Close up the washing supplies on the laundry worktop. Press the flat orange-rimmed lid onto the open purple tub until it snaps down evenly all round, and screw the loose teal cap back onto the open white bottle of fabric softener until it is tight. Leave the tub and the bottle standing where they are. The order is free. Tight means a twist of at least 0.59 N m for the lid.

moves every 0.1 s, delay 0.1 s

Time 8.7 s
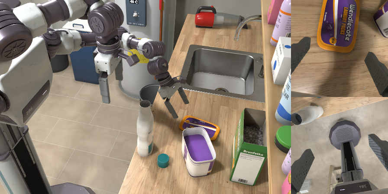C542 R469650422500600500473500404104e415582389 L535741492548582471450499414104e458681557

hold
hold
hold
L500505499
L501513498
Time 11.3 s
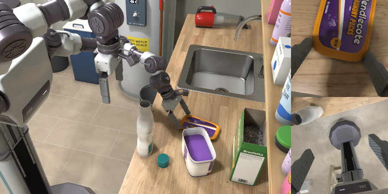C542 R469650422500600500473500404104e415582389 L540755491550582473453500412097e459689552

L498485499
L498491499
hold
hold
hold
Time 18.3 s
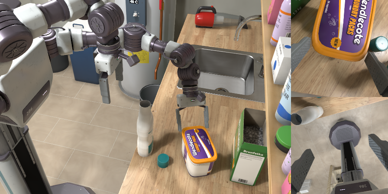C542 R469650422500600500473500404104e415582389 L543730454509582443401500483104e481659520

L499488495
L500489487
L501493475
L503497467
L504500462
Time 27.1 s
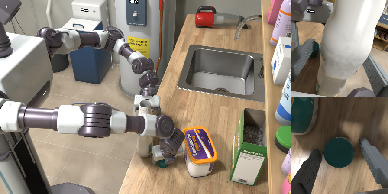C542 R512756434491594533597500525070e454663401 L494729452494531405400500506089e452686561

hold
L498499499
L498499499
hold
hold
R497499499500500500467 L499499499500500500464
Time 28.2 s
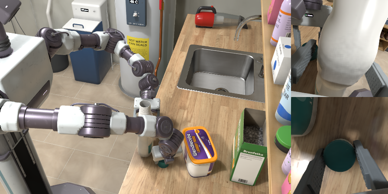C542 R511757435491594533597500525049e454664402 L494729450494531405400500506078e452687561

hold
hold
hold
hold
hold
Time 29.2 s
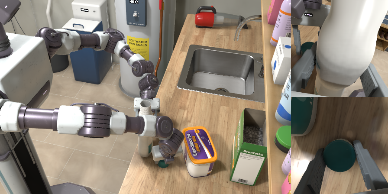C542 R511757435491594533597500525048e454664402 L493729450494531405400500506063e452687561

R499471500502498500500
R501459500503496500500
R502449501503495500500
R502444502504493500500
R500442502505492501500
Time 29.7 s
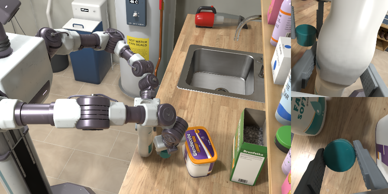C542 R513735436489592537595498532048e454649399 L493729450494530405400501506063e452687561

R496442502505490501500
R492443504504489501500
R488443505503487501500
R484444507502485501500
R480446509501483501500
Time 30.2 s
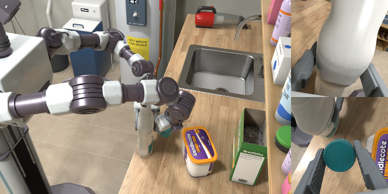C542 R511709437481590539587497549048e453636401 L493729450494530405400501506063e452687561

R476451514499481500500
R473458519496478499500
R472467523495478497500
R472478524494482496500
R476490522496488497500
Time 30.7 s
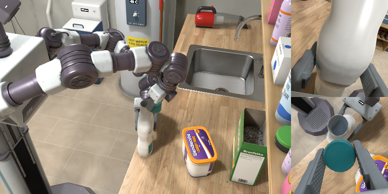C542 R498687448472593524563499578048e445616413 L493729450494530405400501506063e452687561

R480499517498493498500
R486504512
R491504507
R494502504
hold
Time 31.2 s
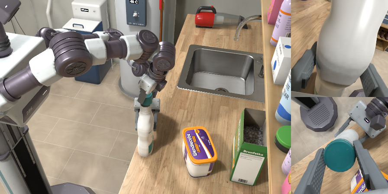C542 R492688454472594521558500582048e442612415 L494729450494530405400501506063e452687561

hold
hold
R498500499
hold
R498501499
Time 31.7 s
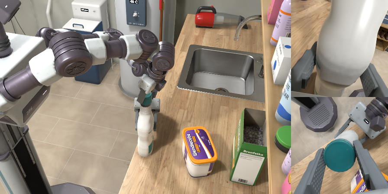C542 R492688455472594521558499581048e442612415 L493729450494530405400501506063e452687561

R498502499
R498503499
R498504499
R498505499
R498506499
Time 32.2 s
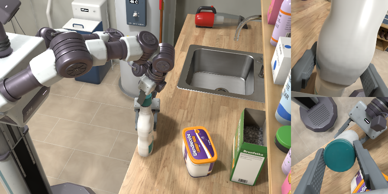C542 R492690455472594521558500581048e443613415 L493729450494530405400501506063e452687561

R498505499
R498505499
R498505499
R498505499
R498505499
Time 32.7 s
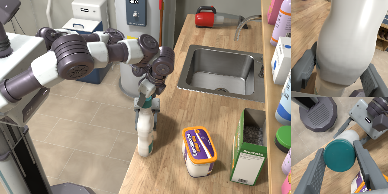C542 R492693455472594521558500581048e443614414 L493729450494531405400501506063e452687561

R498505499
R498505499
R498505499
R498505499499500500500
R498506499
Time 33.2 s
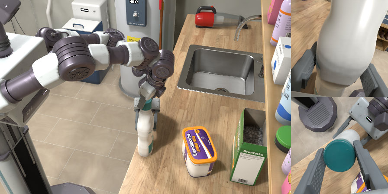C542 R492696455472594520558500581048e444616414 L493729450494531405400501506063e452687561

R498505499
R498505499
R498505499
R497505499
R497505499
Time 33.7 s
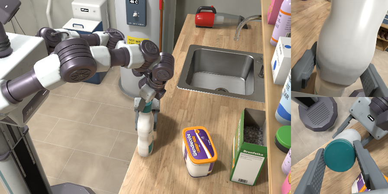C542 R492699455472594520558500581048e445617414 L493729450494531405400501506063e452687561

R498504499
R498499499 L499499499500500500500
hold
hold
hold
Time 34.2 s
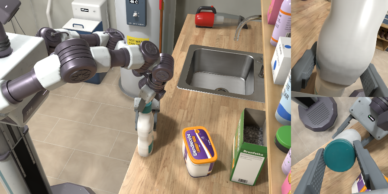C542 R492699455472594520558500581048e445617414 L493729450494531405400501506063e452687561

hold
hold
R498499499500505500500
R499499499500511500500
R499499500500519500500
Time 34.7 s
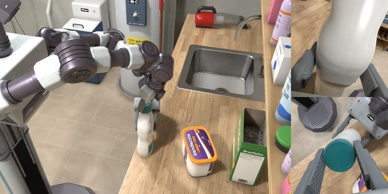C542 R492699455473594521561500579048e445617414 L493729450494531405400501507063e452687561

R499499500500525500500
R499499500500529500500
R500499500500530500500
R500499499500530500500
R500499499500530500500
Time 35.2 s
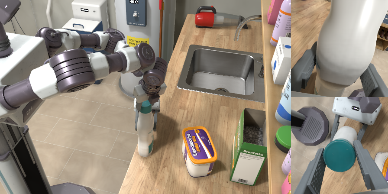C542 R493699456487594532592500538048e446616398 L493729450494531405400501507063e452687561

R500499499500530500500
R500499499500530500500
R499499499500530500500e499503484
R499499498500530500500
R499499498500530500500
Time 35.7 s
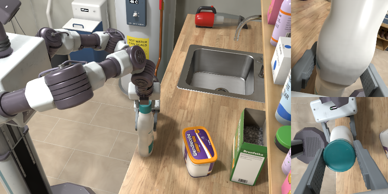C542 R494699456504594534600499491048e446618388 L493729450494531405400501507063e452687561

R500499498500530501500 L499499500
R500499498500530501500
R499499498500530500500e501500503
R498499498500530500500
R498499498500529501500
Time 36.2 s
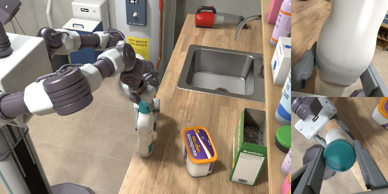C542 R495699455521594528581499441048e445619385 L493729450494530405400502507063e452687561

R499499497500530501500
R499499497500530501500
R498499497500530500500e501497519
R497499498500530500500
R497499498500530500500
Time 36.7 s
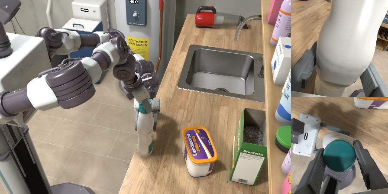C542 R496699454532594514540500408048e446618390 L493729450494530405400502507063e452687561

R498499498500528501500
R498499498500522501500
R497499498500516501500
R496499498500509500500e503505508
hold
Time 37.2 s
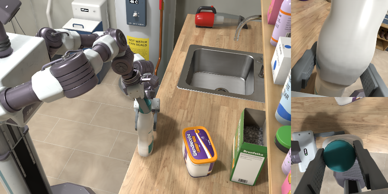C542 R496700454535594500501500400048e447618400 L493729450494530405400502507063e452687561

hold
hold
hold
R498499499500500500500
hold
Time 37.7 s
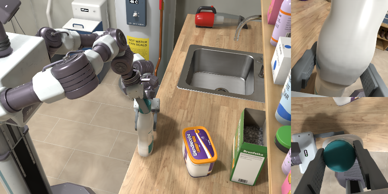C542 R496699453535594500500500400048e447619400 L493729450494530405400502507063e452686561

R498499499
hold
R498499500500500500515
R497499500500498500500
R496499500499496502500e499498502
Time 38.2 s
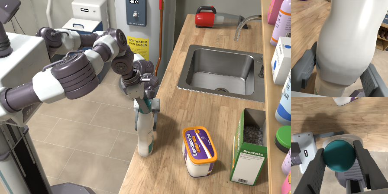C542 R496699453535594500500500400051e447619400 L493729450494530405400501507063e452686561

R496499501499488505500e497493502
R497500502498478509500e497493502
R497500501497469512500
R495501500495463514500
R495501500493459514500
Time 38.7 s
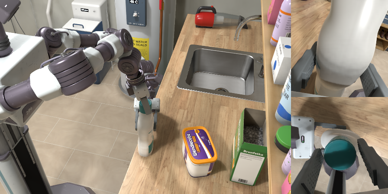C542 R495700454520598506534499406063e446616400 L493729450494531405400501506063e452686561

R495501499492458513500
R496499499492457509500
R497499499494457505500
R497499498497456502500
R497499498499455500500
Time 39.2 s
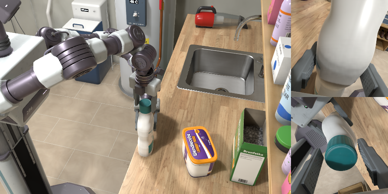C542 R494700454500600500589500455063e444615415 L493729450494531405400501506063e452686561

R498499497500455500500
R498500498500455500500
R498500499500455500500e498499505
R498499500500455499500e500502503
R498499500500455500500
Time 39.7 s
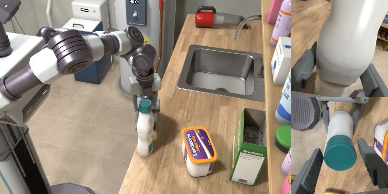C542 R493700454500600500591500540063e442612417 L493729450494530405400501506063e452687561

R498500499500456500500e501503503
R498499499500456500500e502504502
R498499499501457500500
R498499499500463500500e501504503
R498500498500474500500
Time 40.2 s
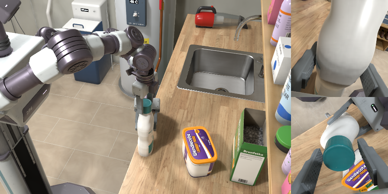C542 R494700454500600500544500590063e442611417 L493729450494531405400501506063e452686561

R498500499500485500500
hold
hold
R497499499500500500473
R497498498
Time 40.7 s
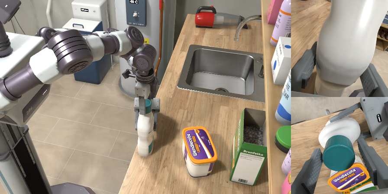C542 R493700454500600500527500596063e442612417 L493729450494531405400501506063e452686561

R497498498500502499500
R498498498500506499500
R498499499500517500500
R498499500500530500500
R498499500500541500500
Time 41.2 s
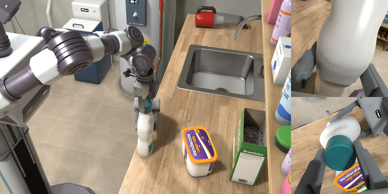C542 R493700454500600500542500591048e442612416 L493729450494531405400501507063e452686561

R498499499500547500500
R498499499500548500500
R498499499500545500500e502506503
R497499499500541500500
R497499499500536500500e500502505
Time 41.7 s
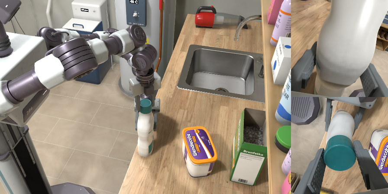C542 R494700454500600500594500534048e445616415 L493729450494531405400501507063e452686561

R497499499500531500500
R497499498500527500500e499500504
R497499498500524500500
R497499499500521500500
R497499499500519500500
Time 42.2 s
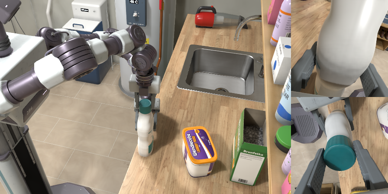C542 R494700454501600500599499484048e445616415 L493729450494531405400501507063e452686561

R497499499500517500500e500501507
R497499498500515500500
R497499499500514500500
R497499499500514501500e499502505
R497499499500514501500
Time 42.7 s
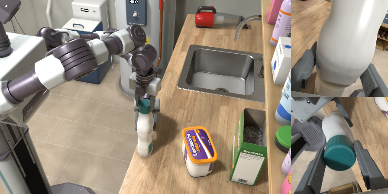C542 R494700454500600500589500455048e445617416 L493729450494531405400501507063e452686561

R496499499500514500500e499499505
R496499499500514500500e500501504
R497499499500514500500
R497499499500515501500
R497499499500516501500e500503505
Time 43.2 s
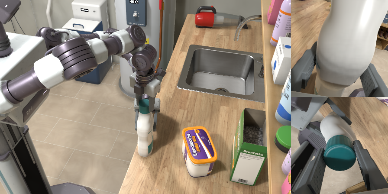C542 R494700454500600499577499436048e445617416 L493729450492530405400501509063e452686560

R497499499500517500500
R497499499500517500500
R497499499500517500500
R498499499500517500500e500503504
R498499499501517500500
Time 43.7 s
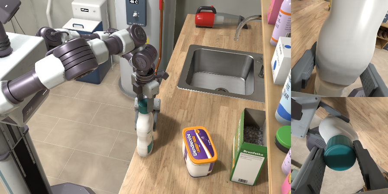C542 R494700454500600499560499420048e445617416 L493729450491531405401501510063e453686560

R498499499500517500500e498500502
R497499499500517500500
R497499499500516500500
R498499499500513500500
R498499499500509500500
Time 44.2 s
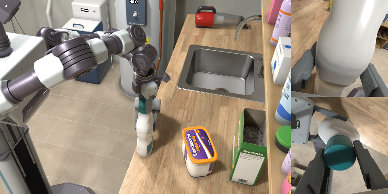C542 R493700454500600499544500410049e444616416 L493729450490531405401501511063e453686560

hold
hold
R498499499500505500527 L501499499500495500526
hold
hold
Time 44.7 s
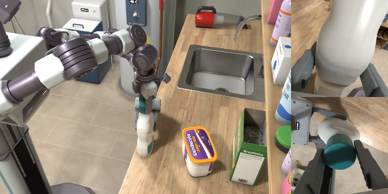C542 R494700454499600499540500408057e445617416 L493729450492530405400501509069e453686560

hold
hold
R498500499
R498499499
R497495499
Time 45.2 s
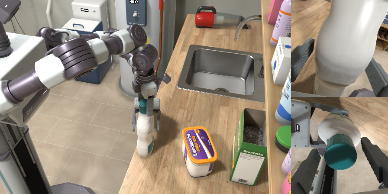C542 R494700454499600499538500408075e445617417 L493729450494530405400501507089e452687561

R496488499
R493478497e490483500 L498498503
R489469495e486475498 L499496508
R483462491 L499493517
R480462491 L500490524
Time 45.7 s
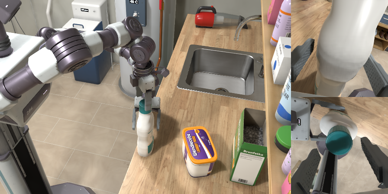C542 R490689452500600499538499408075e440607415 L494728454494530405400501507089e451685563

R483469492 L501489531
R488479494e488484498 L501488534
R494490497e491490501 L501488537
R497496498500500500500e497497502 L502487536
L501489529
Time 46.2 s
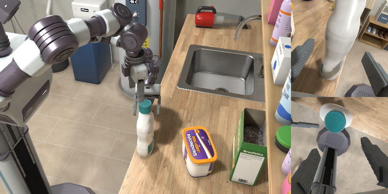C542 R486679450500600499538499408075e434599412 L495722472494530405400501506089e444677571

R498500499 L500493519
L499496509
hold
hold
hold
